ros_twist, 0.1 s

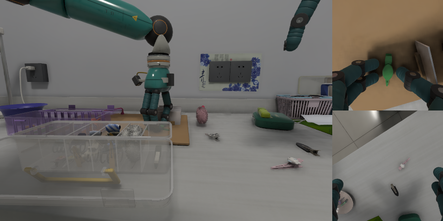R 438 -33 943, 0 0 -100, 0 100 0, 126, tips 0 -75 146, 12 74 147, -12 74 147. L 503 307 775, 0 0 -100, 100 7 0, 24, tips 0 21 145, 12 -20 146, -12 -20 146. Base. Head 34 10. Camera 163 52 884, 81 56 -17, 56 -83 0

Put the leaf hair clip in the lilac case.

right_twist: {linear: {x: 0.000, y: 0.000, z: 0.000}, angular: {x: 0.00, y: 0.00, z: 0.00}}
right_gripper: {position: 0.126}
right_thumb: {thumb_x: 0.000, thumb_y: 0.000, thumb_z: 0.000}
right_index: {index_x: 0.000, index_y: 0.000, index_z: 0.000}
right_middle: {middle_x: 0.000, middle_y: 0.000, middle_z: 0.000}
left_twist: {linear: {x: 0.000, y: 0.000, z: 0.000}, angular: {x: 0.00, y: 0.00, z: 0.00}}
left_gripper: {position: 0.025}
left_thumb: {thumb_x: 0.000, thumb_y: 0.000, thumb_z: 0.000}
left_index: {index_x: 0.000, index_y: 0.003, index_z: 0.010}
left_middle: {middle_x: 0.000, middle_y: -0.003, middle_z: 0.010}
cmd_vel: {linear: {x: 0.000, y: 0.000}, angular: {z: 0.00}}
head: {pan: 0.00, tilt: 0.00}
